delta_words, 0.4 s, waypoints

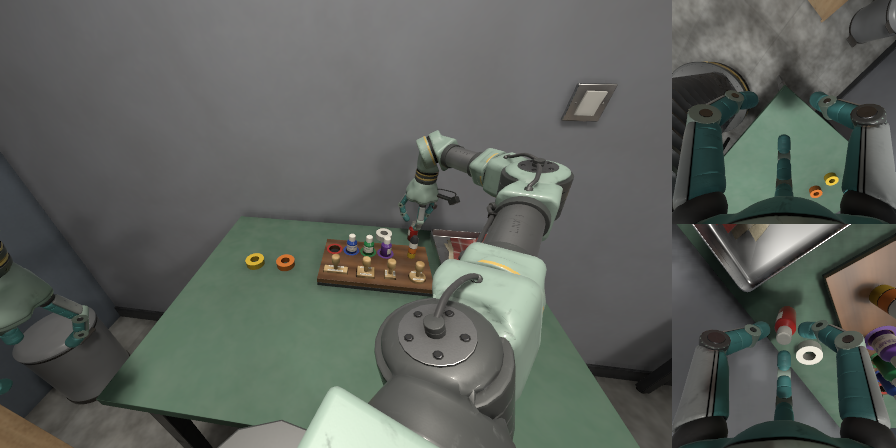R 250 458 680, 1 99 10, -92 5 -38, 38, tips 0 -27 146, 23 14 146, -23 13 146. L -423 351 196, -20 98 -4, -89 -16 44, 67, tips 0 41 146, 36 -21 147, -36 -21 146. Base. Head -60 34. Camera 534, 0 57 82, 100 0 0

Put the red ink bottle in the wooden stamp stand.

R right 1 down 8 tipaway 0 open 1t500501500i499500500m500500500 L right 0 tipaway 0 open 1t500501500i500500500m500500500 B500500500
